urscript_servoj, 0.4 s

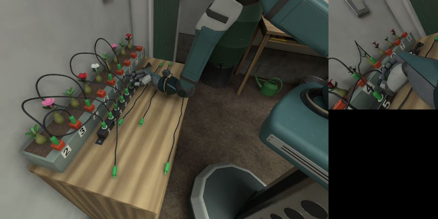R joints -27 60 110 -71 85, 619 319 913, 43 89 -17, 90 -44 -2, 0, tips 18 38 106, 19 52 108, 6 46 63. Torso joints 657. Base. Camera 112 580 1335, 50 -47 -72, -64 -77 6
servoj([-0.4641, 1.0401, 1.9228, -1.2390, 1.4844])
rq_move(255)
set_thumb([0.018, 0.038, 0.106])
set_index([0.019, 0.052, 0.108])
set_middle([0.006, 0.046, 0.063])
set_torso([0.657])
set_base([0.000, 0.000, 0.0000])

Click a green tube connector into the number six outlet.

servoj([-0.4644, 1.0556, 1.9145, -1.2409, 1.4843])
set_thumb([0.020, 0.053, 0.097])
set_index([0.023, 0.038, 0.098])
set_middle([0.006, 0.045, 0.063])
set_base([0.000, 0.000, -0.0003])
